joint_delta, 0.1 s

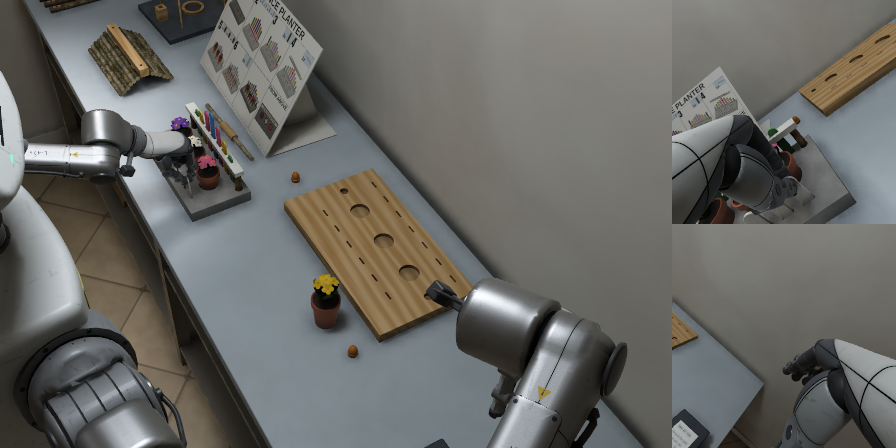R joints -1 101 23 105 -85 73 -160, 496 -458 515, 0 0 -100, 100 0 0, 104, tips 9 -10 133, 25 112 135, 7 113 135, -11 113 131. L joints -7 61 -21 107 29 -29 32, 533 482 82, 20 -3 -98, -97 14 -20, 0, tips 18 -45 133, 18 -57 135, 7 -48 68, -11 -46 60. Torso joints 892. Base. Camera -15 -723 1327, 43 53 -73, 79 -61 2

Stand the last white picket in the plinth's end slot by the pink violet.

L501494498493497504497500t504461477i509542471m500500500r500500500 B500500500
